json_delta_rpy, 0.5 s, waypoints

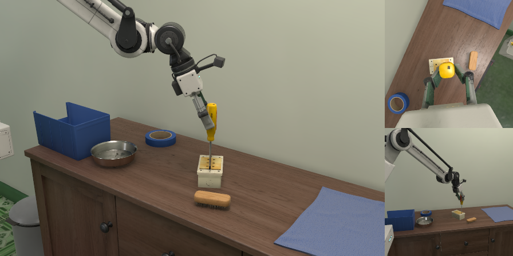R 695 456 198, 33 24 -91, 58 -81 0, 29. Base. Camera 1280 -412 576, -56 75 -35, 80 60 1

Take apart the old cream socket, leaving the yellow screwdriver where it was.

{"arm": {"position": {"x": 5.2, "y": 0.7, "z": -9.0}, "rotation": {"roll": -0.4, "pitch": 0.3, "yaw": 40.4}, "grip": 0.00}, "base": {"forward": -0.4, "left": 0.0, "turn_left": 0.0}}
